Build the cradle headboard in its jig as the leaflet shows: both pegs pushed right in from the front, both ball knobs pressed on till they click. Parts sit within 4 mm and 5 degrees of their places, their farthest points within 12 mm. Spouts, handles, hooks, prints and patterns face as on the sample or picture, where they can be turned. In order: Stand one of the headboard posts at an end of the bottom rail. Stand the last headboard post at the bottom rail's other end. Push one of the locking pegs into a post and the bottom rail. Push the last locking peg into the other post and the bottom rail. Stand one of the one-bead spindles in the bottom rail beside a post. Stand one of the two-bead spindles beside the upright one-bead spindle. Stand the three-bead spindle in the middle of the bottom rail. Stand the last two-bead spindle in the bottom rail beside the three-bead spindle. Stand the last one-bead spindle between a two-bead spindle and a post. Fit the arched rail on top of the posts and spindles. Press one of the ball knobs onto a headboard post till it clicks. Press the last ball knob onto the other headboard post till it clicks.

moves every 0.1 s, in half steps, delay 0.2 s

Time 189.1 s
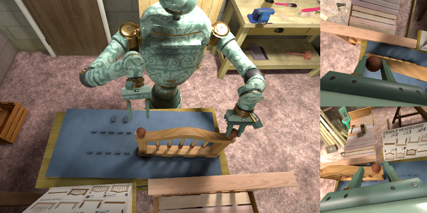C559 R487657331509567426401501488056e426663388 L590680321498593462400499502038e628665392

L500526500
L502528499
L501532497
hold
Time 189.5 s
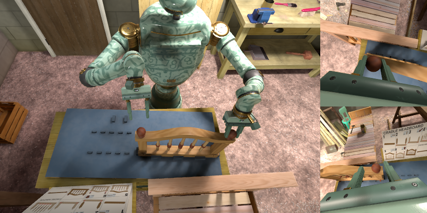C559 R487657331509567426401501489056e426663388 L590682322498592462400499502038e629667393

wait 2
L503522496
L503512496
L501504497
L502496499
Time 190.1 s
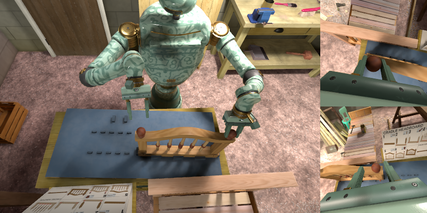C559 R487657331509567426401501488056e426663388 L590682322498592461400499502038e629667393

hold
L501494502
hold
hold
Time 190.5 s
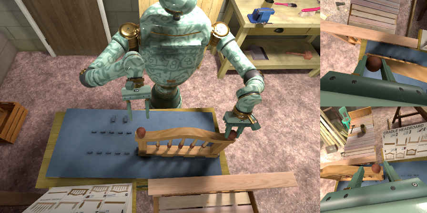C559 R487657330509567426401501489056e426663388 L590682322498593463400499502038e629666393

L501498502
hold
hold
hold
L501498502
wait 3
L501498502500500500518
hold
hold
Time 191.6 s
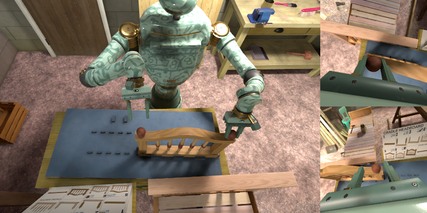C559 R487657331509567426401501488056e426663388 L590682321498593463400499502041e629666393

L498492505
L498480510
L500464518
L501446527
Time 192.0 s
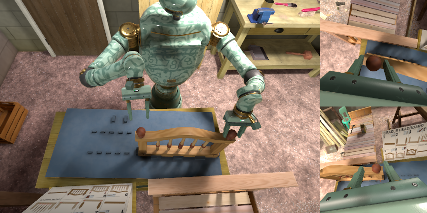C559 R487657331509567426401501488056e426663388 L590681322498593463400499502056e629666393

L501440531
L501442531
L502450526
L501464520
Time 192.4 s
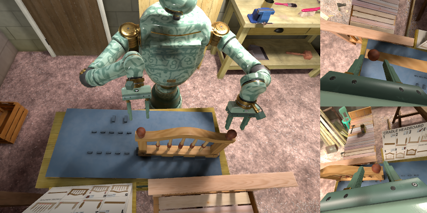C559 R487657331509567426401501488056e426663388 L590670328498593462400499502056e632658394

L501480511
hold
hold
hold
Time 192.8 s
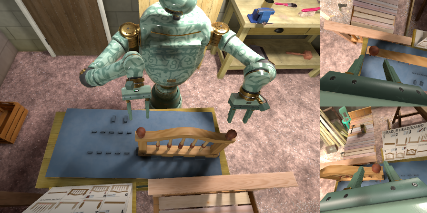C559 R487657331509567426401501488056e426663388 L590663331498593463400499502056e635651395

hold
hold
hold
hold
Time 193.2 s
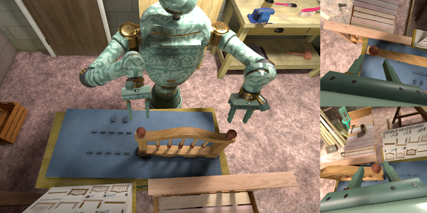C559 R487657331509567426401501488056e426663388 L590663331498593463400499502056e635651395

hold
hold
hold
hold
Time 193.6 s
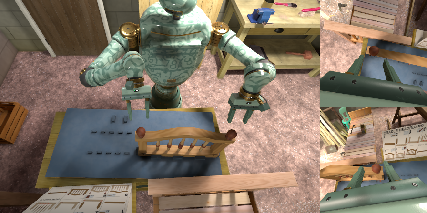C559 R487657331509567426401501488056e426663388 L590663331498593463400499502056e634651395

done
